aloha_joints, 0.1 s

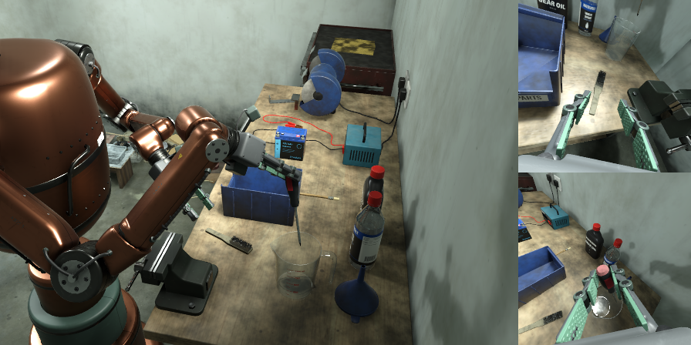R joints 54 23 -15 94 -138 83 -25, 699 4 346, 64 45 -62, 76 -52 40, 28. L joints -6 39 -21 138 -161 57 26, 429 121 91, 74 -36 -57, -37 -93 10, 60. Torso joints 539. Camera 802 -839 951, -16 80 -58, 98 21 2
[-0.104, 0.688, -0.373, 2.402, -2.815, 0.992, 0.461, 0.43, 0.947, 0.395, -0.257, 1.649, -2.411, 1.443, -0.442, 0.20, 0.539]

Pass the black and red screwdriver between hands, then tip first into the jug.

[-0.257, 0.471, -0.267, 2.422, -2.875, 1.021, 0.167, 0.43, 0.948, 0.372, -0.244, 1.610, -2.424, 1.422, -0.412, 0.00, 0.539]
